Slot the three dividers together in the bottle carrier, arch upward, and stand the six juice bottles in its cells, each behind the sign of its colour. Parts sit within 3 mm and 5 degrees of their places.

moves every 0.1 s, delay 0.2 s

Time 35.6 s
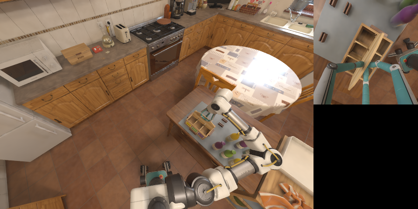C557 R599696338500600499424499435000t500490698i504503698m496503697e639651260

R499512499
R499515499
R498518499
R499523498m522478486
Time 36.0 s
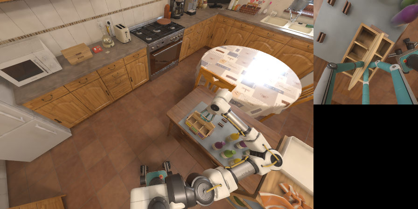C557 R600699338499600499424499435000t500490698i504503697m496503697e639652259

R499529499
R499534499
R499534499
R499533499t500529487i479477486m521478486
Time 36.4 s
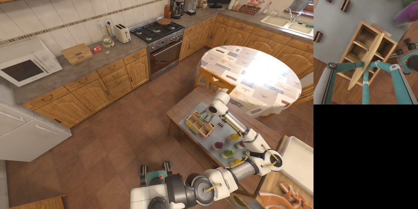C557 R600706338499600499424499435000t500490698i504502697m496502697e640653258

R499529499
R500521498
R500515497
hold
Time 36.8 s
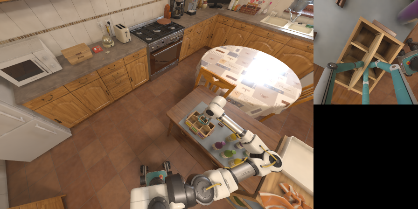C557 R600715338499600499424499435000t500490698i504502697m496502697e640655257

R500505498i481477486m520478486
hold
hold
Rt500522491i484485491m516485491
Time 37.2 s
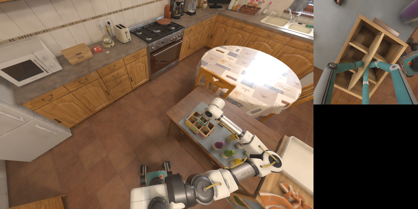C557 R600719338499600499424499435000t500490698i504502697m496502697e641655256

R500502498t500508497i495494497m505494497
R500501498t500499500i501500500m499500500
Rt500499500i501500500m499500500
R500499498t500499500i502501500m499500500
R500496499t500498500i502501500m499501500
R500487498t500494500i507503500m493504500
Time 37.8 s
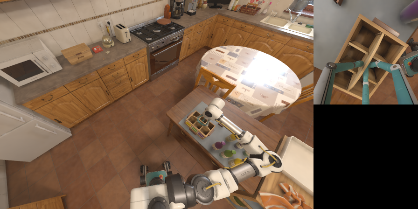C557 R600719338499600499424499435004t500488698i505503698m494503698e641655256

R501476498t500491501i511505501m489506501
R504462497t500494501
R509453494t500499500i506503501m495503501
R525458486t500501500
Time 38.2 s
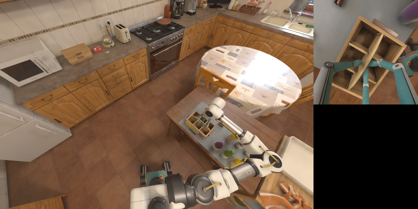C557 R600717337499600499424499435018t500481699i512507698m488507698e640655256

R541468478t500497500i504503501m496502501
R555479471500501500500t500495501i505503501m495503501
R562485468
R564487467t500498500m498501500e508506454
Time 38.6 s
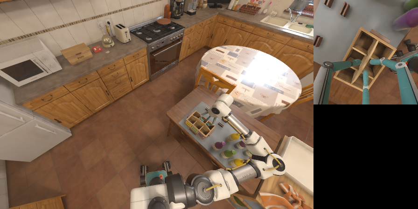C557 R606705335499600499424499435028t500479699i518510699m482510699e641654252

R565489466e506508457
R564489466e505510461
R564489466500500499500
R564489466
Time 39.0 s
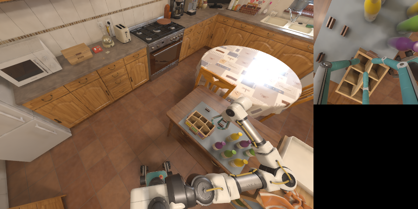C557 R625700325499600500424499435037t500475699i522512700m478513700e643654238

R564490467
R560491469e499496472
R553491472e499490476
R542492477e499486481
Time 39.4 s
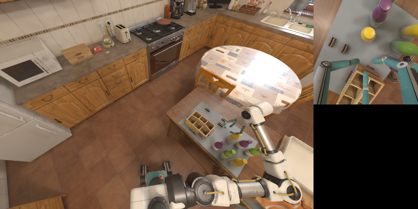C557 R644698315499600500424499435037t500475699i522512700m478513700e643657228

R530493483e499488487
R518495489e499491491
R509497494
hold
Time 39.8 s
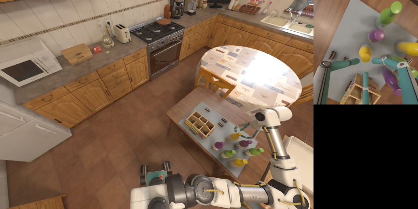C557 R659696307499600500424499435038t500475699i522512700m478513700e643654222

hold
hold
hold
hold
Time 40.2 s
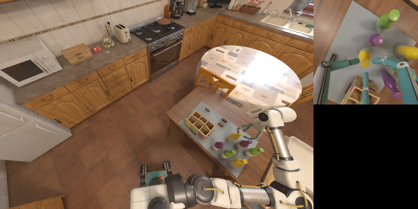C557 R661695306500600499424499435038t500475699i522512700m478513700e643653220

hold
hold
R498499500
hold
hold
R499498499
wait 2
R499503499501501500500
R499509499e499495493
R499517498e499492491
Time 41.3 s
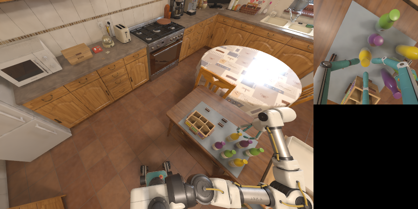C557 R661695306500600499424499435038t500475699i522512700m478513700e643653221

R499522498
R499522498
R499519499t500502500i497499500m503499500
R499512499t500508500i492496500m507496500
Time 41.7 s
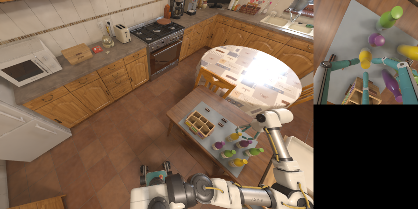C557 R661699306500600500423500436038t500475699i522512700m478513700e642651218

R499506499t500512500i490494500m510494500
R499502499501500499500t500507498i491494497m509495497
Rt500499500i499499500m500499500
Rt500510496i488493495m513493495
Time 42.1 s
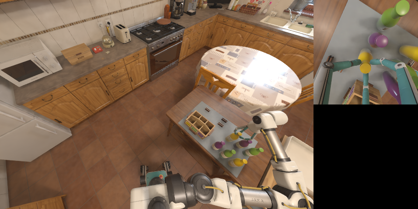C557 R661705306499600500423500436023t500482699i515509700m484509700e642651217

R499499499500500500500t500521493i476486490m525485490
Rt500530488i465480482m537479482
Rt500528489
R499498499
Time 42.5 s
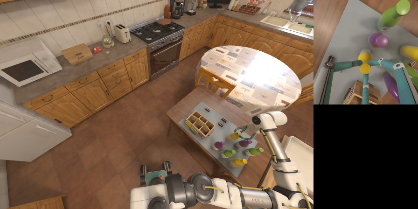C557 R662705306500600501423501436020t500483699i513508699m485509699e642651217

R499493498m535478482
R498486499
R493475501
R486464505
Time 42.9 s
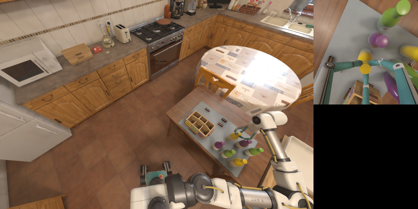C557 R661705306500600500423500436018t500484698i512507699m486509699e642651217

R471458512e501491519
R457458519e501486526
R446460524e500482530
R441462526e499485535
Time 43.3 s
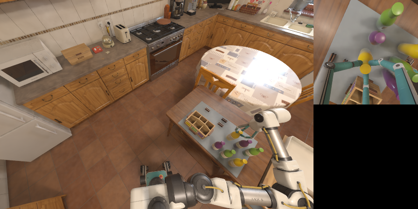C557 R658697308500600501423500436018t500484698i512507699m486509699e642650220

R440464527500500501500e499493541
R441466527e498501546
R450471522i466481483m535477482e498503541
R462478516500500501500e498502529
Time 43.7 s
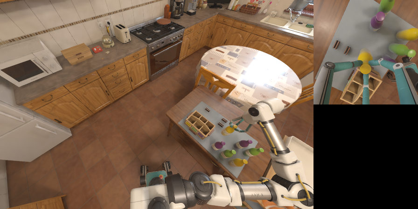C557 R642685315501600500423501436018t500484698i512507699m486509699e642645229

R472484511e497496521
R477487509e497492516
R479488509500500501500e497488510
R477487510
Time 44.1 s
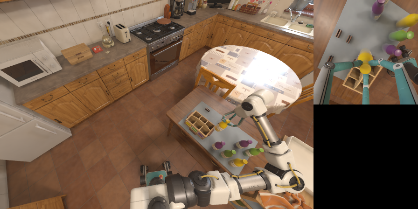C557 R629679322500600500423500436018t500484698i512507699m486509699e642646240

R468483514e489445500
R456480519e478418502
R442483526e470413511
R434489531500500501500e466426523
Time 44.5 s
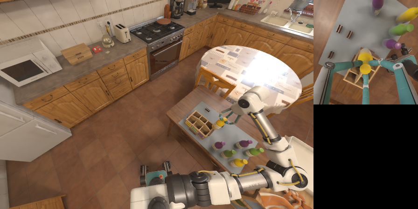C557 R623676325499600500423499436018t500484698i512507699m486509699e641638242

R431495532e466444532
R432498532t500527490i466482483m535476481e467457536
R436499530e471470537
R441499526501500502500
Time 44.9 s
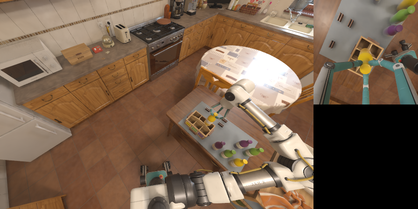C557 R606672334499600499423499436018t500484698i512507699m486509699e631612247

R452499521
R464499515
R477498509
hold
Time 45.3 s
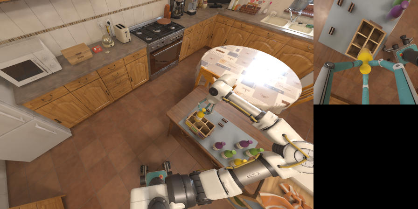C557 R588673343498600499423498436018t500484698i511508699m485508699e622602258

hold
hold
hold
hold
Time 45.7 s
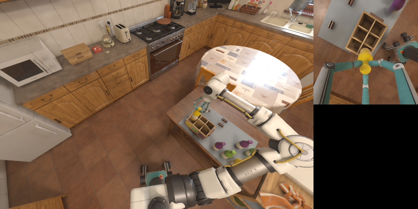C557 R583673346498600499423498436018t500484698i511508699m485508699e620600261

Ri467481483m536478481
R499497498
R500497497
hold
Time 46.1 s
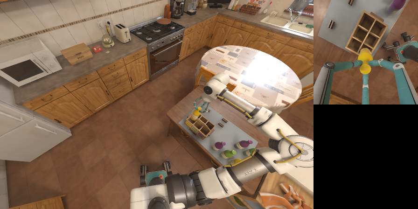C557 R583673346497600499423498436018t500484698i512508699m485508699e619600261

hold
hold
hold
R499503498
R499510497
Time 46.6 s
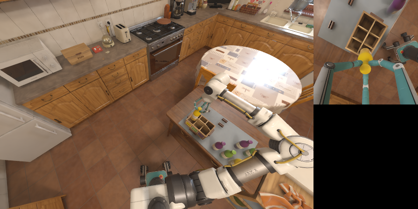C557 R583673346497600499423498436018t500484698i512507699m485508699e620600261

R499525497
R499538497
R499552497
R499559498
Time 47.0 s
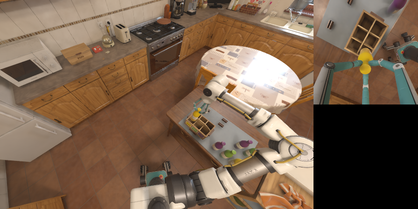C557 R583678346497600500423498436018t500484698i512507699m485508699e621601261

R499555498
R499546498
R499531498
R499519498
